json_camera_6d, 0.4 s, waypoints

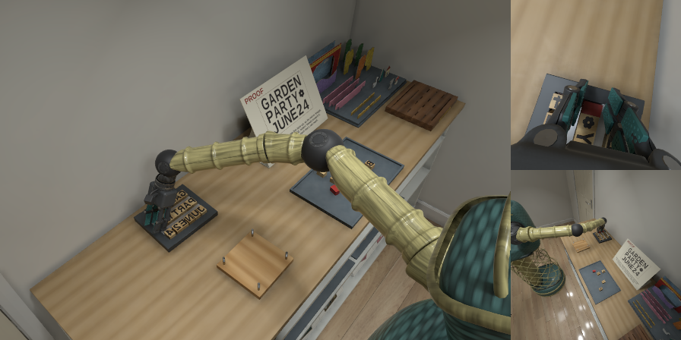R -334 177 1371, -29 86 42, -72 -49 49, 38. Base. Camera 1149, 1 -71 -71
{"arm": {"position": [-0.334, 0.177, 1.371], "rotation": [-0.626, 0.164, -0.763, -0.723, -0.489, 0.488], "gripper": 0.038}, "base": [0.000, 0.000, 0.000]}

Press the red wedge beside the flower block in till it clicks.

{"arm": {"position": [-0.336, 0.172, 1.362], "rotation": [-0.621, 0.162, -0.767, -0.726, -0.488, 0.485], "gripper": 0.038}, "base": [0.000, 0.000, 0.000]}
